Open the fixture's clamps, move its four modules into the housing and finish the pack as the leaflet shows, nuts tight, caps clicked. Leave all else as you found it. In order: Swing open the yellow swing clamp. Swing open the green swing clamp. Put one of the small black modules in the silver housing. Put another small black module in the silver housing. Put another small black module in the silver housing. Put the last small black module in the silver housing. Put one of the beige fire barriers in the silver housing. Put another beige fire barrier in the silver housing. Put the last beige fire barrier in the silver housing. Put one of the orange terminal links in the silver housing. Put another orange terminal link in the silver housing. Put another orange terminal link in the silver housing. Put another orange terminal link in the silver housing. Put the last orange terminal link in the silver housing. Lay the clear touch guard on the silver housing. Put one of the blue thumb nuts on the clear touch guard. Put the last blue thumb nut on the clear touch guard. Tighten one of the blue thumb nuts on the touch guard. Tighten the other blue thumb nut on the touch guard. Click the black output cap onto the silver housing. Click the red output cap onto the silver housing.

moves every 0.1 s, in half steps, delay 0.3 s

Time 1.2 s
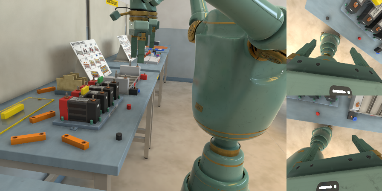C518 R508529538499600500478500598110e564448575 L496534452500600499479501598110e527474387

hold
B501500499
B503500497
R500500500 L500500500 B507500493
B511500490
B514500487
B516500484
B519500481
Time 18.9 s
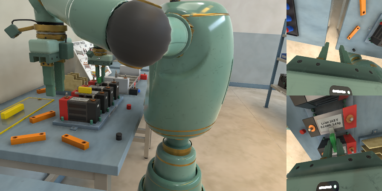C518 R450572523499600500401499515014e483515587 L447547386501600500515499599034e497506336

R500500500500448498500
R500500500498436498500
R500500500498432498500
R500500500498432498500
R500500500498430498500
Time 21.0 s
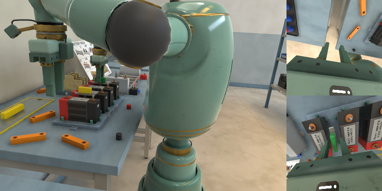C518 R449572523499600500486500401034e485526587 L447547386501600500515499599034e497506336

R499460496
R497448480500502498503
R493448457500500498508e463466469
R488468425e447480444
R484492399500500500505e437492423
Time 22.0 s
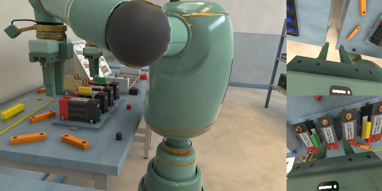C518 R445561498501600500485500401053e466517564 L447547386501600500515500599034e497506336

R483506393
R489504415e489510417
R493504440
R495502470498502500500
R499500492498502500503
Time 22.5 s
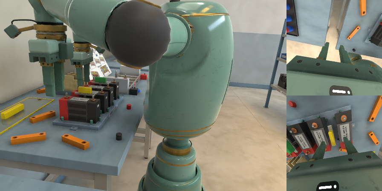C518 R441563468501600501486501401058e459517536 L447547386501600500515500599034e497506336

hold
hold
hold
hold
R500518500500500502500
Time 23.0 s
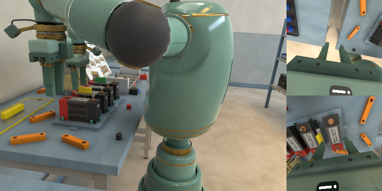C518 R440563463501600500485500401061e459518532 L447547386501600500515499599034e497506336

R500538498
R500542498500500502500
R500540500
R502536502500500502500
R502532502
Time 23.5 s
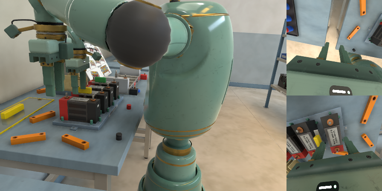C518 R440570462500600500485500401061e459522532 L447547386501600500515499599034e497506336

R500530500
R500526500
R502518500
R500510500
hold
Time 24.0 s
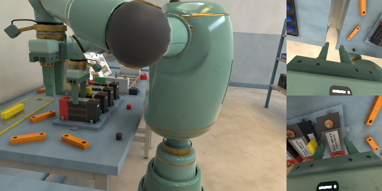C518 R440579462499600500485500401061e461529532 L447547386501600500515499599034e497506336

hold
R502498500500500500483
hold
hold
hold
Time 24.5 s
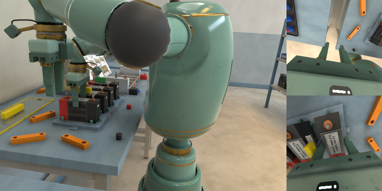C518 R440580462499600500484500401056e461530532 L447547386501600500515499599034e497506336

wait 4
R502478500
R502456500
R502436498
R502420498
R500404500
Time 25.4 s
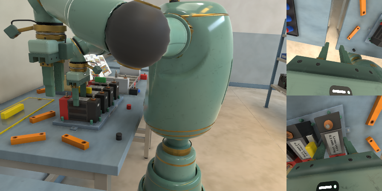C518 R440577463500600501484501401056e460527532 L447547386501600500515499599034e497507336

R498390502
R501386516e499430516
R502392538e501436534
R503422570e506450566
R505456598e515476595
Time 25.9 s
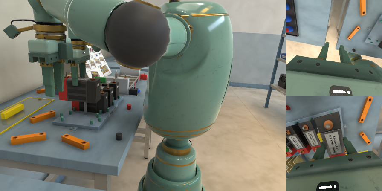C518 R440554464500600501485501401056e458510533 L447547386501600501515499599034e497506336

R506478614e525492607
R508488616e533498608
R510488616e541500605
R510488614e546502598
R508488614e553504595
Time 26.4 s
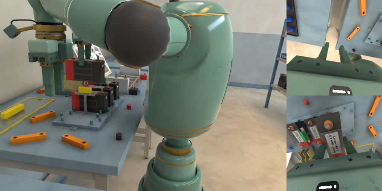C518 R442544490499600500485500401056e463505558 L447547386501600501515499599034e497506336

R508488616e561506590
R514488615e568504586
R520490614500500500500e573506580
R526490613e581504574
R532488612e588502569
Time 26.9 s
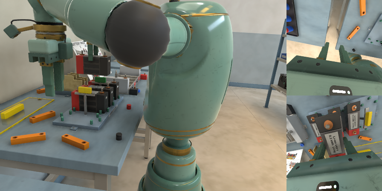C518 R444544522499600500485500401056e479508583 L447547386501600501515499599034e497506336

R537488610e591502561
R539488607e596502556
R541488607e596498546
R541488609e597496537
R541488609500502500500e596496529
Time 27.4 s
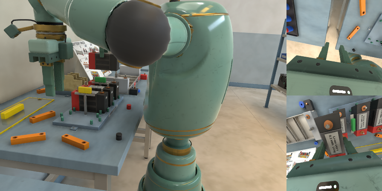C518 R453545553499600500485500401056e503511601 L447547386501600501515499599034e497506336

R543490609e595494522
R541500603e587492515
R537514593e578492508
R529540566e559496503
R518560540
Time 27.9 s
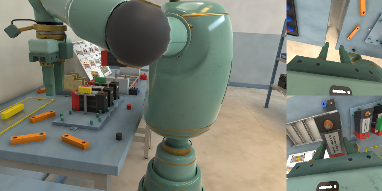C518 R463546582500600500485500401056e528510608 L447547386501600500515499599034e497506336

R511572517
R507570505
R504558499
R504542497
R504518497
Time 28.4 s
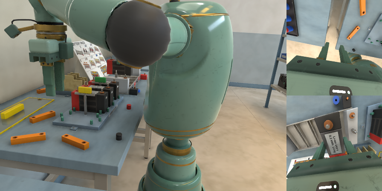C518 R467565592499600500485500401056e538511609 L447547386501600500515500599034e497506336

hold
hold
R500488500
hold
R498498498
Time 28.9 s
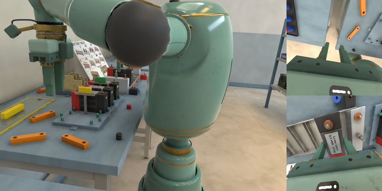C518 R467572592500600500484500401056e538512609 L447547386501600500515500599034e497506336

R494510499
R494518499500498502500
R498522498
R504520497500500500500
R500520498
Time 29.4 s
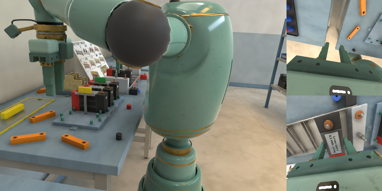C518 R466576593499600500485500401056e537513609 L447547386501600500515500599034e497506336

R500514500
R500508498
R500500498
hold
hold
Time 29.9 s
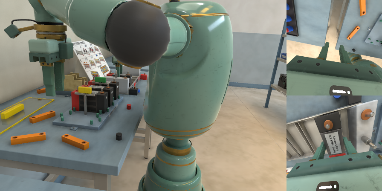C518 R466582592499600500485500401056e536514609 L447547386501600500515500599034e497506336

R500492500
hold
hold
hold
R500490498
hold
hold
hold
R502490498500500500500
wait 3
R502498500500500500515
R502498500500500500507
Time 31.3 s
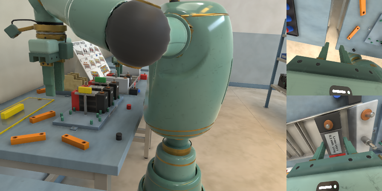C518 R466582592499600500485500401056e536514609 L447547386501600500515500599034e497506336

R502498500
R500484500
R500462500
R500432498
R499410492
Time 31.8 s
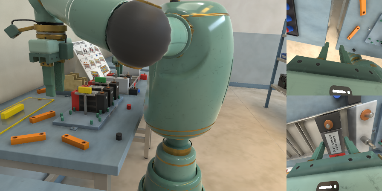C518 R466581592499600500485500401063e536514609 L447547386501600500515499599034e497506336

R490418459
R477442421
R471474395
R470500385
R469510383
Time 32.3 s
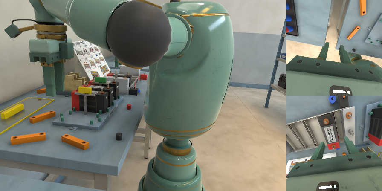C518 R464561583499600500485500401063e532513609 L447547386501600500515500599034e497506336

R469512383500500500497
R469510383e401514465
R472508387498500500500
R477508408
R483506434
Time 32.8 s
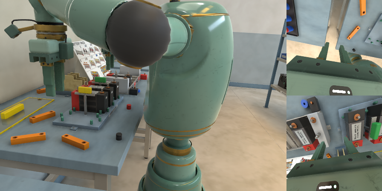C518 R455563551499600501485501401060e506519602 L447547386501600500515500599034e497506336

R492502465
hold
hold
R500500500
R500502500
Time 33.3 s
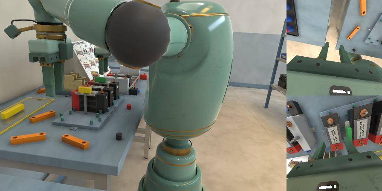C518 R451564536499600500485500401060e493520595 L447547386501600500515500599034e497506336

R502516500
R502532500
R502538502
R500536502
R500534500
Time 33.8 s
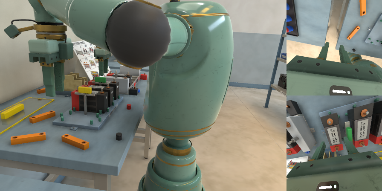C518 R452568536499600500485500401060e494523595 L447547386501600500515499599034e497506336

R502530500
R502528500
R500526500
R500518500
R500510500
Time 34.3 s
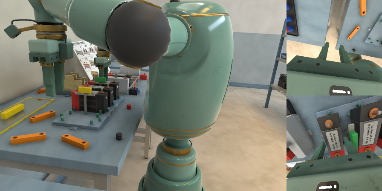C518 R452577536499600500485500401060e496529594 L447547386501600500515499599034e497506336

hold
hold
R502498500500500500484
hold
hold
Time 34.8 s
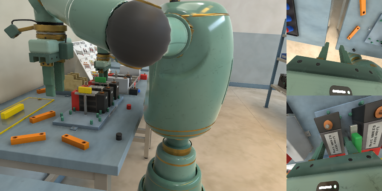C518 R451580536499600500485500401060e496531594 L447547386501600500515499599034e497506336

hold
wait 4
R502478500
R502456500
R500436500500500502500
R500420500
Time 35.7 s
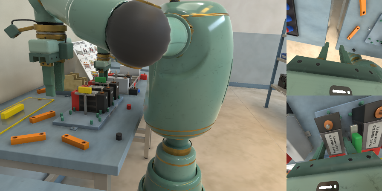C518 R452580536500600500485500401056e496530594 L447547386501600500515500599034e497506336

R500402498
R498390502
R501388518
R506394540
R515426572
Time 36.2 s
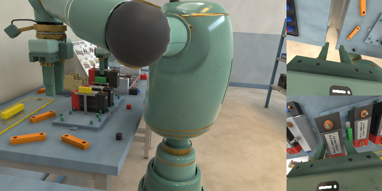C518 R452559537500600500485500401056e493516595 L447547386501600500515500599034e497506336

R522460600
R526482611
R526488613
R526488613
R526488613
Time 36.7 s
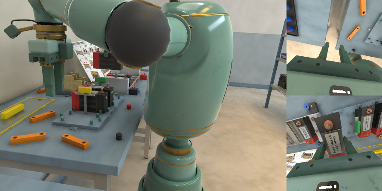C518 R456544558499600500485500401056e510508604 L447547386501600500515499599034e497506336

R526488615
R526490615
R526490615
R528488615
R528488613
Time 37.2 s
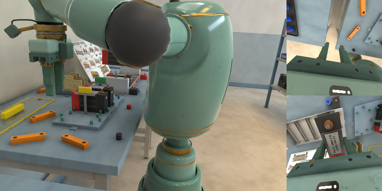C518 R463544589499600500485500401056e531509609 L447547386501600500515499599034e497506336

R528490613
R527498609
R526510599
R519536572
R513560545
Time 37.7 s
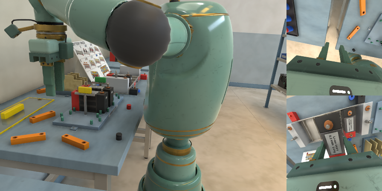C518 R470545621499600500485499401056e540508609 L447547386501600500515500599034e497506336

R509572519
R507570503
R506558497
R504542497
R502518498
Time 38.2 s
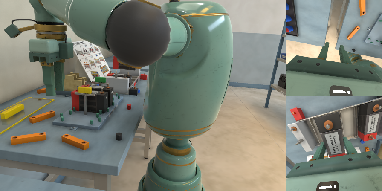C518 R472566632499600500485500401056e542509609 L447547386501600500515500599034e497506336

hold
hold
hold
hold
R502488498
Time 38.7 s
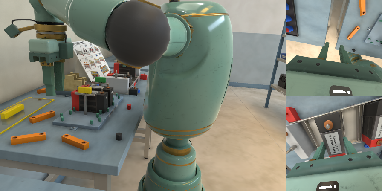C518 R473571632499600500485500401056e542510609 L447547386501600500515500599034e497506336

R501486496
hold
R502488498
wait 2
R502504498
R504520497
R504526497
